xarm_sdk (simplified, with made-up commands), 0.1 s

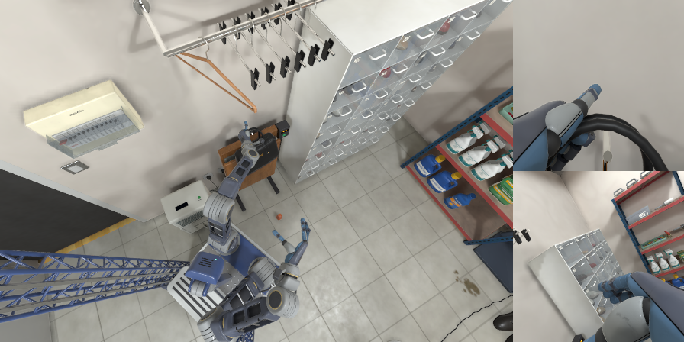R 368 -100 1249, 50 85 -16, 87 -50 4, 81, tips 13 -10 103, 18 89 104, 3 90 105, -11 90 102. L 718 368 935, 80 16 -58, 2 -97 -24, 0, tips 54 -81 67, 19 -34 52, 4 -37 43, -10 -36 40. Camera 215 -95 2008, 29 25 -92, 63 -78 -1
right.set_servo_cartesian([368.1, -100.0, 1248.5, 166.9, -80.7, 73.2])
right.set_gripper_position(850)
right.move_thumb(12.5, -10.3, 103.3)
right.move_index(17.8, 89.0, 104.3)
right.move_middle(3.3, 89.6, 105.3)
right.move_ring(-10.6, 89.9, 102.2)
left.set_servo_cartesian([718.0, 368.3, 935.3, -157.7, -51.0, -16.5])
left.set_gripper_position(0)
left.move_thumb(54.3, -80.6, 67.0)
left.move_index(18.6, -33.6, 52.1)
left.move_middle(4.2, -36.9, 43.4)
left.move_ring(-10.4, -35.6, 39.8)

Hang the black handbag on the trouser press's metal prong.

left.set_servo_cartesian([725.4, 386.1, 926.0, -161.6, -50.4, -14.0])
left.move_thumb(54.1, -80.7, 67.0)
left.move_index(19.5, -36.4, 48.0)
left.move_middle(4.1, -39.8, 44.5)
left.move_ring(-10.6, -37.0, 38.4)
